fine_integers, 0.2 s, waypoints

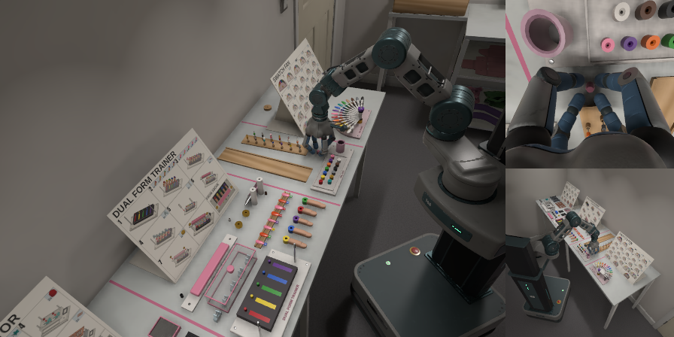R 288 -482 802, 0 -1 -100, 99 -11 0, 28, tips 0 -24 157, 24 0 158, 0 23 157, -24 0 157. Base. Camera 851 454 1721, -20 -71 -68, -93 36 -10
28752,-48208,80216,23334,20999,-94,2844,0,-2395,15697,2351,0,15750,0,2349,15700,-2379,0,15749,0,0,0

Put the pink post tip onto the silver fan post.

28743,-48237,79879,23375,21024,48,2914,0,-2401,15695,2401,0,15731,0,2412,15758,-2357,0,15703,-56,-1,-2
